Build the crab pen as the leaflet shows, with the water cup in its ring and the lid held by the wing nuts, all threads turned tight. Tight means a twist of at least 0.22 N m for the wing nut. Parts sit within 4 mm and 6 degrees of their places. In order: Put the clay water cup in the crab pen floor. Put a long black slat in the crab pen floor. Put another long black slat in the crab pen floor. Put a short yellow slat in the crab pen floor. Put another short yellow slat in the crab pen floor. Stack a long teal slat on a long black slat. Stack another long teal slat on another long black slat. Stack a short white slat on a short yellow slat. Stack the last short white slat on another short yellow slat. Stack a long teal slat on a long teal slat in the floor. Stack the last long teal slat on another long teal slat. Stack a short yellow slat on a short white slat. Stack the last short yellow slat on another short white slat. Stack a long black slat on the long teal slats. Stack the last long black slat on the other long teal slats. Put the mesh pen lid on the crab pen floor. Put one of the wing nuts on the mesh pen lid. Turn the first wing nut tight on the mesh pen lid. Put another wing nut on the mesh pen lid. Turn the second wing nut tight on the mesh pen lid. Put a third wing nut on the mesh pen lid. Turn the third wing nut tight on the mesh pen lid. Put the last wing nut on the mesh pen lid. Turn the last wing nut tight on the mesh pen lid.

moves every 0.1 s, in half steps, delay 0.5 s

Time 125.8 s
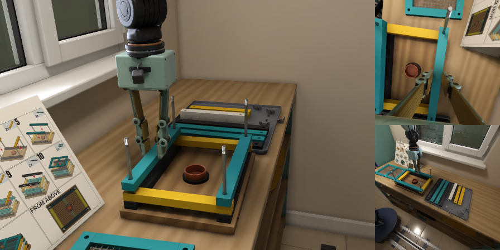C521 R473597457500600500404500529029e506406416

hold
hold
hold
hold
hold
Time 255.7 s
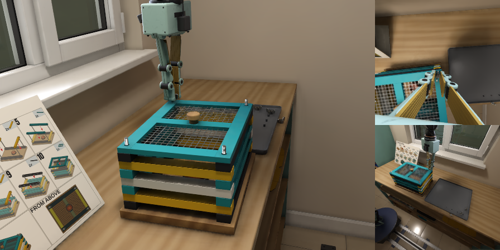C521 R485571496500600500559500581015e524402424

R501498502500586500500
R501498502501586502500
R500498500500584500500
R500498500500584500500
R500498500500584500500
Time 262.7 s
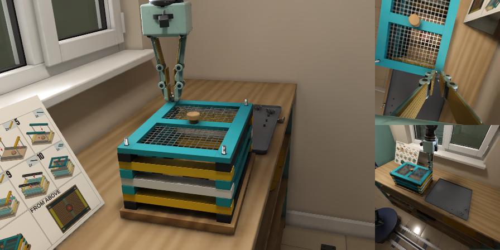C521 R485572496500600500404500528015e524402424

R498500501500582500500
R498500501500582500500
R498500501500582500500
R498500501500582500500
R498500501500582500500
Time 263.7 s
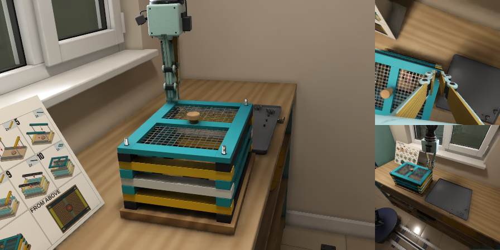C521 R485572496500600500531500595015e525402424

R499500503500582500500
R499500503500582500500
R499500503500584500500
R499500503500584500500
R499500503500582500500
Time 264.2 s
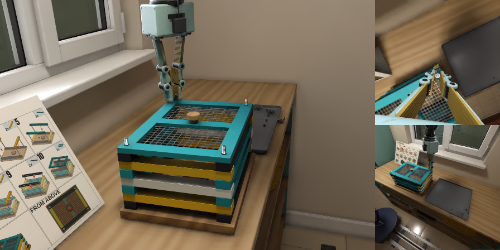C521 R485572496500600500588500547015e524402424

R499500503500582500500
R501500502500582500500
R501500502500582500500
R501500502500582500500
R501500502500584500500
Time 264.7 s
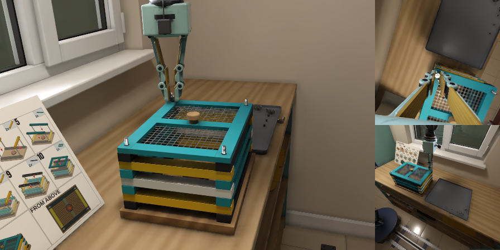C521 R485572496500600500598500480015e524402424

R501500502500584500500
R501500502500582500500
R501500502500582500500
R501500502500582500500
R503500501500582500500
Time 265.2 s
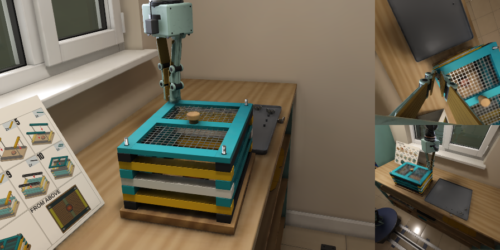C521 R485572496500600500557500418015e524402424

R503500501500582500500
R503500501500584500500
R503500501500584500500
R502500499500572500529
R502500499500514500500
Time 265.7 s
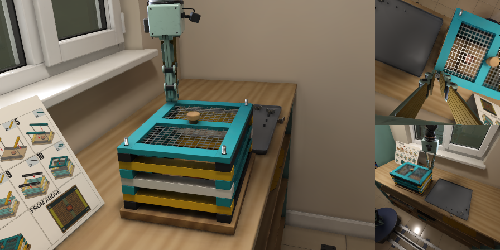C521 R485572496500600500484500401015e524402424

R502500499500452500500
R502500499500418500500
R500500500500414500500
R498500501500414500500
R500500500500416500500
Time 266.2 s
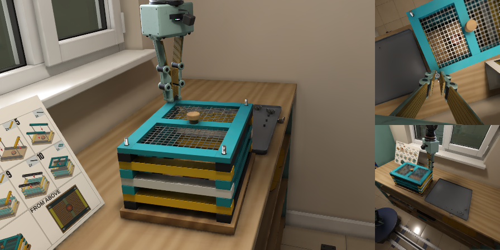C521 R485572496500600500427500431015e524402424

R500500500500416500500
R500500500500416500500
R500500500500416500500
R500500500500416500500
R500500500500416500500
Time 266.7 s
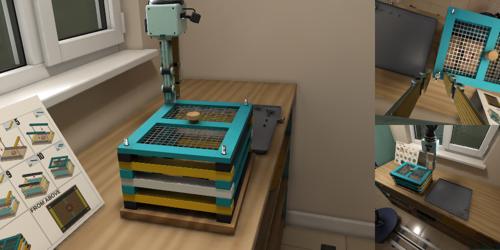C521 R485572496500600500495500400044e524402424

R500500500500416500500
R500500500500416500500
R500498500500416500500
R500498500500416500500
R500500500500418500500
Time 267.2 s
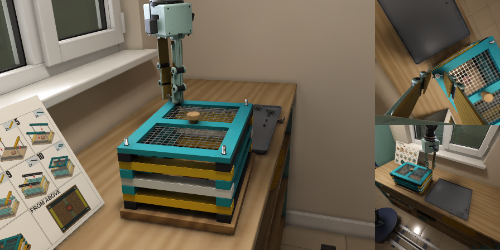C521 R485572496500600500567500426044e524402424

R500500500500418500500
R500500500500416500500
R500500500500416500500
R500500500500416500500
R500500500500416500500
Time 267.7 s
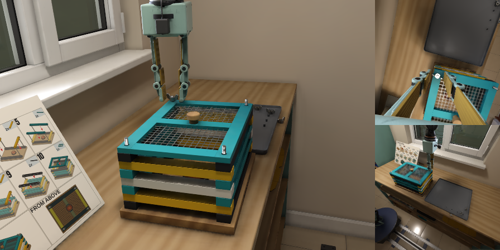C521 R485572496500600500600500494044e524402424

R500500500500416500500
R500500500500416500500
R500500500500416500500
R500500500500416500500
R500500500500416500500
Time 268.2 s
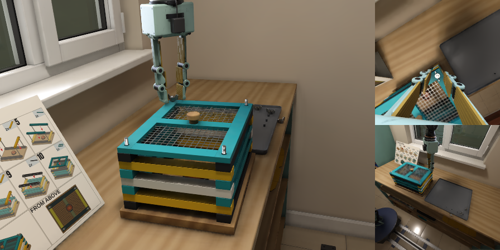C521 R485572496500600500580500560044e524402424

R500500500500416500500
R500500500500416500500
R500500500500418500500
R500500500500418500500
R500500500500416500500
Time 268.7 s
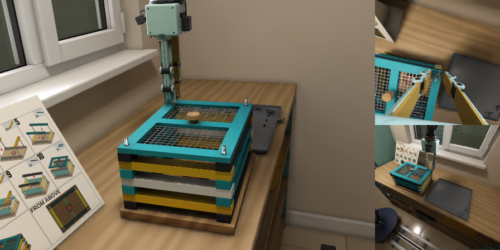C521 R485572496500600500515500599044e524402424

R500500500500416500500
R500500500500416500500
R500500500500416500500
R500500500500416500500
R500500500500416500500
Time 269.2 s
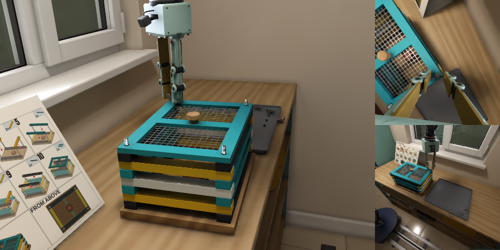C521 R485572496500600500442500581044e524402424

R500500500500416500500
R500500500500428500460
R500500500500446500460
R500500500500468500460
hold
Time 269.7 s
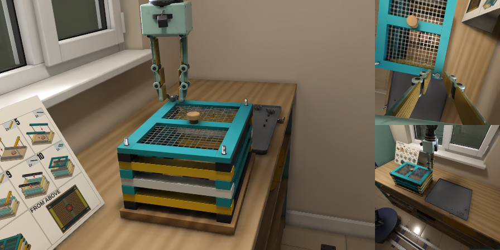C521 R485572496500600500401500516044e524402424

R500500500500498500465
hold
hold
hold
hold
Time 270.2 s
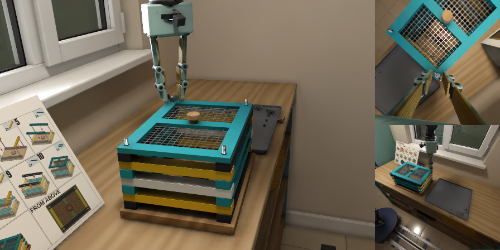C521 R485572496500600500406500467023e524402424

R500500500500534500500
R500500500500568500500
R500500500500582500500
R500500500500582500500
R500500500500582500500
R500500500500582500500
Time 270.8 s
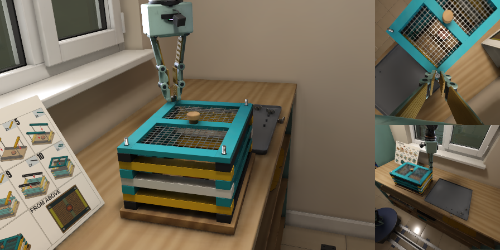C521 R485572496500600500405500469015e524402424

R500500500500584500500
R500500500500584500500
R500500500500582500500
R500500500500582500500
R500500500500582500500
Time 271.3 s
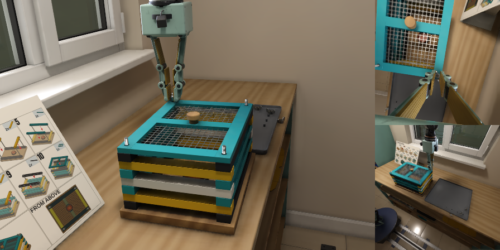C521 R485572496500600500406500535015e524402424

R498500501500582500500
R498500501500582500500
R498500501500582500500
R498500501500584500500
R498500501500584500500
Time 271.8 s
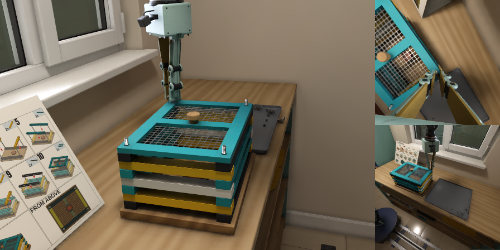C521 R485572496500600500457500590015e524402424

R498500501500582500500
R499500503500582500500
R499500503500582500500
R499500503500582500500
R499500503500582500500
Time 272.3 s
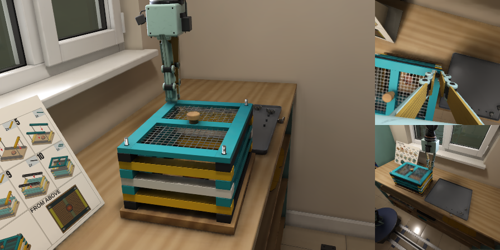C521 R485572496500600500531500595015e524402424

R499500503500584500500
R499500503500584500500
R499500503500582500500
R499500503500582500500
R499500503500582500500
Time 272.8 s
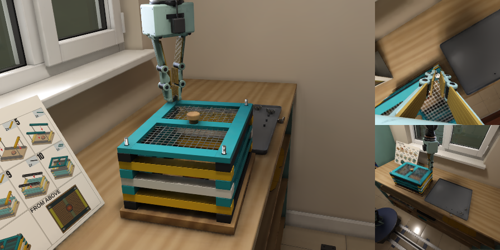C521 R485572496500600500588500547015e524402424

R501500502500582500500
R501500502500582500500
R501500502500584500500
R501500502500584500500
R501500502500582500500
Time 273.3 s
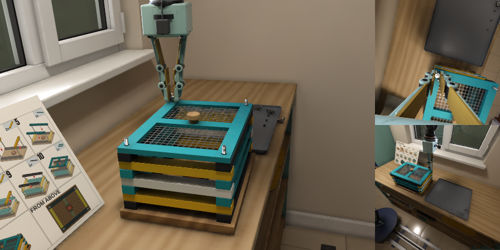C521 R485572496500600500596500473015e524402424

R501500502500582500500
R501500502500582500500
R501500502500582500500
R501500502500582500500
R501500502500584500500
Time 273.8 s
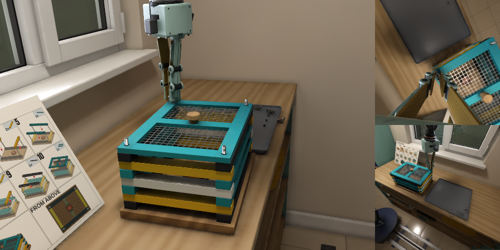C521 R485572496500600500550500413015e524402424

R501500502500584500500
R503500501500582500500
R503500501500570500529
R500500500500514500500
R500500500500452500500
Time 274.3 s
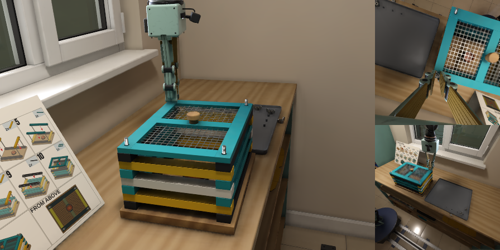C521 R485572496500600500477500403015e524402424

R500500500500420500500
R500500500500414500500
R500500500500416500500
R500500500500416500500
R500500500500416500500
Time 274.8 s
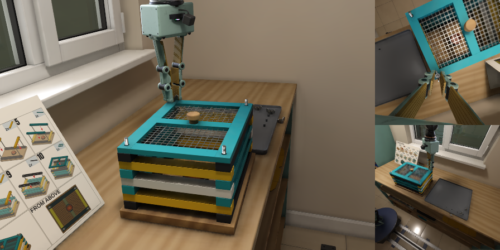C521 R485572496500600500428500431024e524402424

R500500500500416500500
R500500500500416500500
R500500500500416500500
R500500500500416500500
R500500500500416500500
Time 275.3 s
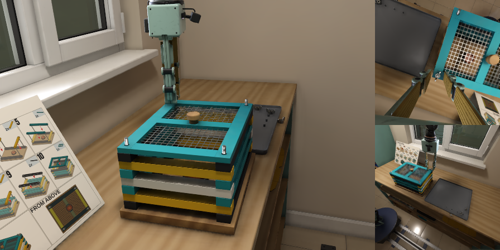C521 R485572496500600500495500400044e524402424

R500500500500416500500
R500498500500418500500
R500498500500418500500
R500500500500416500500
R500502500500416500500
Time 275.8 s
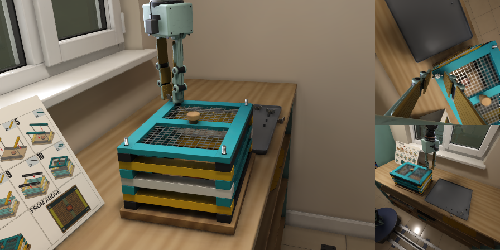C521 R485572496500600500573500431044e524402424

R500500500500416500500
R500500500500416500500
R500500500500416500500
R500500500500416500500
R500500500500416500500
